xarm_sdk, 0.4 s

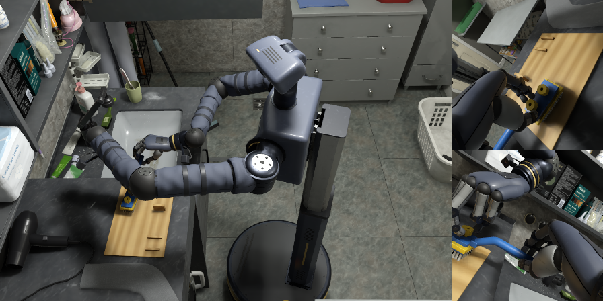R 535 146 1096, 57 32 -76, 75 18 64, 11, tips 15 33 125, 21 59 125, 4 59 125, -13 58 122, -28 56 110. L 522 267 1088, 0 0 -100, 95 -30 0, 21, tips 15 -29 124, 24 -64 126, 6 -65 125, -10 -43 56, -22 -42 51. Base. Camera -105 979 2323, 22 -60 -77, -95 -30 -3
right.set_servo_cartesian([534.7, 145.5, 1095.8, 139.7, -8.1, 110.3])
right.set_gripper_position(93)
right.move_thumb(15.0, 33.4, 124.9)
right.move_index(20.5, 58.7, 125.4)
right.move_middle(3.8, 59.0, 125.0)
right.move_ring(-12.6, 57.6, 121.9)
right.move_little(-28.0, 56.4, 109.6)
left.set_servo_cartesian([522.1, 266.8, 1088.1, -180.0, 0.1, 72.4])
left.set_gripper_position(182)
left.move_thumb(15.2, -29.2, 124.0)
left.move_index(24.3, -64.0, 125.8)
left.move_middle(6.1, -65.4, 125.4)
left.move_ring(-10.1, -43.4, 55.7)
left.move_little(-21.9, -41.8, 50.8)
base.move(0.0, 0.0, 0.0)

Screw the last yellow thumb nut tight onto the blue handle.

right.set_servo_cartesian([534.9, 145.7, 1095.5, 139.7, -8.0, 110.2])
right.set_gripper_position(0)
right.move_thumb(16.4, 52.7, 118.6)
right.move_index(20.0, 45.2, 120.3)
right.move_middle(4.1, 55.3, 123.5)
right.move_ring(-11.9, 54.8, 121.2)
right.move_little(-27.9, 56.4, 109.6)
left.set_servo_cartesian([521.9, 267.0, 1093.3, -180.1, 0.2, 118.1])
left.set_gripper_position(198)
left.move_thumb(15.3, -28.0, 124.0)
left.move_index(23.8, -65.0, 125.8)
left.move_middle(6.1, -65.8, 125.5)
left.move_ring(-10.0, -40.3, 64.5)
left.move_little(-20.9, -38.7, 58.3)
